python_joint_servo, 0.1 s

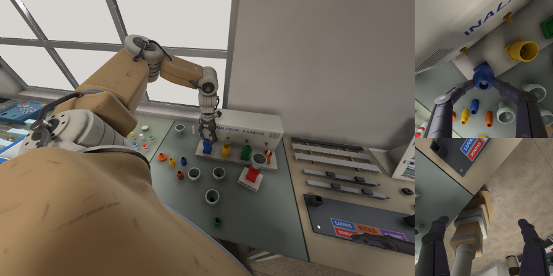R joints 137 17 -137 116 -44 33 -73, 336 -196 236, -10 2 -100, -27 -96 0, 126, tips 0 -74 146, 0 74 147. L joints 106 50 -127 92 -65 9 -137, 395 415 104, 0 0 -100, 5 -100 0, 31, tips 0 24 145, 0 -24 146. Torso joints 559. Base. Head 48 45. Camera 73 61 611, 47 52 -72, 74 -67 0
right.servo_j([2.387, 0.304, -2.387, 2.016, -0.764, 0.579, -1.272])
right.gripper.move(0.126)
right.move_thumb(0.000, -0.074, 0.146)
right.move_index(0.000, 0.074, 0.147)
left.servo_j([1.848, 0.881, -2.211, 1.610, -1.136, 0.149, -2.383])
left.gripper.move(0.031)
left.move_thumb(0.000, 0.024, 0.145)
left.move_index(0.000, -0.024, 0.146)
torso.move(0.559)
base.move(0.000, 0.000, 0.000)
head.move(0.830, 0.794)

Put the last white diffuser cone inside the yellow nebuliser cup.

left.servo_j([1.876, 0.888, -2.204, 1.622, -1.163, 0.162, -2.378])
left.move_thumb(0.000, 0.025, 0.145)
